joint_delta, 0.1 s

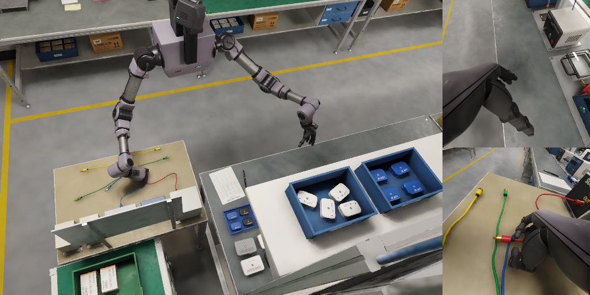R joints 12 33 76 66 -99 -71, 386 -421 2, -31 -2 -95, 30 95 -12, 8, tips 16 30 108, 22 63 109, 5 43 74, -11 40 66, -27 38 59. L joints 45 37 61 -162 89 -92, 644 511 225, 43 -35 -83, 9 -90 43, 96, tips 15 12 123, 26 -106 124, 5 -106 125, -16 -106 122, -40 -102 103. Torso joints 484. Base. Camera 1203 -380 1561, -45 27 -85, 38 92 9

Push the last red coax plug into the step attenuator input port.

R500500500500500500499t500500500i500499500m500500500r500500500l500500500 Lt500500500i500500500m500500500r500500500l500500500
